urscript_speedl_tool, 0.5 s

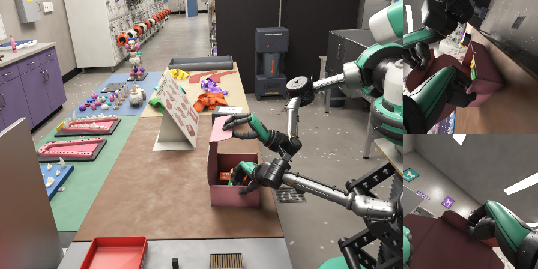R 58 441 1036, -99 13 7, -13 -99 1, 0, tips 16 39 124, 20 52 125, 5 52 125, -13 52 122, -27 54 109. L 96 607 940, -50 82 26, -10 25 -96, 6, tips 14 -37 124, 21 -57 125, 4 -59 126, -13 -59 121, -27 -55 109. Base. Camera 1476, -2 40 92, 100 5 0

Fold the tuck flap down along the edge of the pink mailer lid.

speedl(in_tool([0.002, -0.006, 0.000, -0.03, 0.00, 0.00]), a=5) # right
rq_move(254) # right
set_thumb([0.000, 0.000, 0.000]) # right
set_index([0.000, 0.000, 0.000]) # right
set_middle([0.000, 0.000, 0.000]) # right
set_ring([0.000, 0.000, 0.000]) # right
set_little([0.000, 0.000, 0.000]) # right
speedl(in_tool([0.000, 0.000, 0.000, 0.00, 0.00, 0.00]), a=5) # left
rq_move(255) # left
set_thumb([0.002, -0.005, -0.001]) # left
set_index([0.000, 0.003, 0.000]) # left
set_middle([0.000, 0.000, 0.000]) # left
set_ring([0.000, 0.000, 0.000]) # left
set_little([0.000, 0.000, 0.000]) # left
set_base([0.000, 0.000, 0.000])
